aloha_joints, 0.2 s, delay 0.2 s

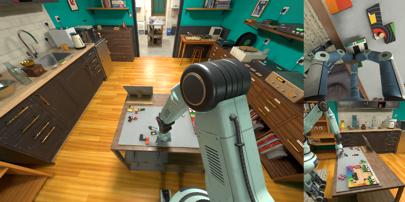R joints -22 33 126 -8 16 79, 353 149 855, 1 0 -100, 66 -75 1, 7, tips 0 -12 132, 10 5 132, -10 5 132. Torso joints 309. Base. Camera 49 213 1563, 70 2 -72, 3 -100 0
[-0.385, 0.583, 2.194, -0.141, 0.278, 1.373, 0.05, 0.000, -0.012, 0.132, 0.010, 0.005, 0.132, -0.010, 0.005, 0.132, 0.309, 0.000, 0.000, 0.000]

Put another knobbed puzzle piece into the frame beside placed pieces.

[-0.153, 0.532, 2.090, -0.030, 0.431, 1.377, 0.00, 0.000, -0.002, 0.125, -0.004, -0.003, 0.120, 0.005, -0.003, 0.120, 0.309, 0.000, 0.000, 0.000]
